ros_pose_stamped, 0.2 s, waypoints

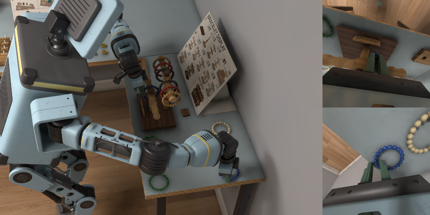R 648 -416 21, 14 -10 -98, 55 84 0, 20. L 424 58 106, 26 -3 -97, 11 99 0, 10. Base. Camera 92 -1253 1481, 21 64 -74, 96 -29 1
right_pose: {position: {x: 0.6480, y: -0.4159, z: 0.0208}, orientation: {x: 0.285, y: 0.955, z: -0.026, w: 0.083}}
right_gripper: {position: 0.0204}
left_pose: {position: {x: 0.4244, y: 0.0584, z: 0.1057}, orientation: {x: 0.052, y: 0.990, z: -0.008, w: 0.130}}
left_gripper: {position: 0.0102}
base: {forward: 0.0000, left: 0.0000, turn_left: 0.000}

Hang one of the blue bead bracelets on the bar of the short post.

right_pose: {position: {x: 0.6480, y: -0.4153, z: 0.0142}, orientation: {x: 0.284, y: 0.955, z: -0.026, w: 0.083}}
left_pose: {position: {x: 0.4242, y: 0.0586, z: 0.1057}, orientation: {x: 0.051, y: 0.990, z: -0.008, w: 0.129}}
left_gripper: {position: 0.0001}
